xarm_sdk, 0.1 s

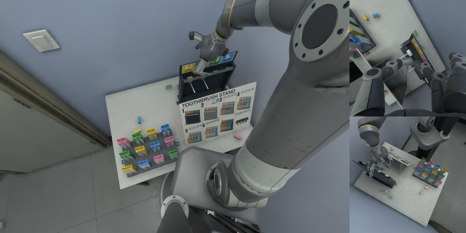R 533 193 344, 7 32 -95, 100 -5 6, 24, tips 0 -25 176, 30 108 169, 0 22 178, -30 108 169. Base. Head 14 64. Camera 0 171 881, 42 10 -90, 24 -97 0
arm.set_servo_cartesian([532.8, 192.7, 343.6, 176.7, -18.6, 88.3])
arm.set_gripper_position(135)
arm.move_thumb(0.0, -25.2, 176.1)
arm.move_index(30.3, 107.8, 169.3)
arm.move_middle(0.0, 22.3, 177.8)
arm.move_ring(-30.3, 108.4, 169.2)
base.move(0.0, 0.0, 0.0)
head.move(13.9, 64.3)

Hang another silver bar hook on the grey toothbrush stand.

arm.set_servo_cartesian([555.2, 161.5, 342.3, 176.3, -18.3, 69.6])
arm.set_gripper_position(53)
arm.move_thumb(0.0, -22.3, 175.2)
arm.move_index(30.3, 108.7, 169.1)
arm.move_middle(0.0, 17.6, 176.7)
arm.move_ring(-30.3, 108.3, 169.3)
